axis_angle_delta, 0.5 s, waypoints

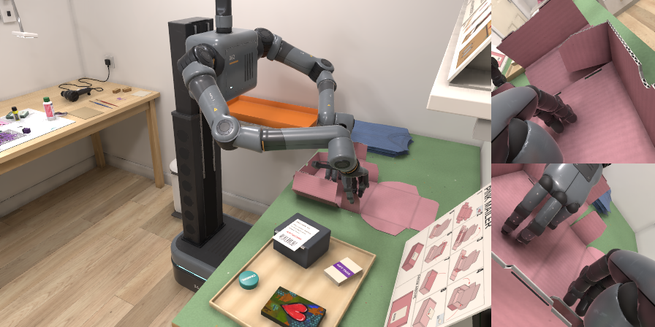R 673 -161 63, 24 0 -97, 4 100 1, 28, tips 17 24 123, 26 69 125, 6 68 124, -13 40 66. L 551 -36 17, 2 -1 -100, -27 96 -1, 88, tips 17 6 123, 28 -99 125, 6 -98 124, -13 -40 67. Base. Camera 904 -1203 741, -46 74 -49, 85 53 1

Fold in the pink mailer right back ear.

right position: 0.2 -0.1 -0.6; rotation: 0.70 -0.11 -0.71 0.3; gripper: 2.2; thumb: 0.0 0.3 0.1; index: 0.0 -0.4 0.1; middle: 0.0 -0.5 0.0; ring: 0.0 0.0 -0.1
left position: -0.1 0.3 -1.1; rotation: 0.81 0.58 0.11 1.9; gripper: 8.7; thumb: 0.0 -0.2 0.0; index: 0.0 0.0 0.0; middle: 0.0 -0.3 0.2; ring: 0.0 0.0 -0.1
base: 0.0 0.0 0.0
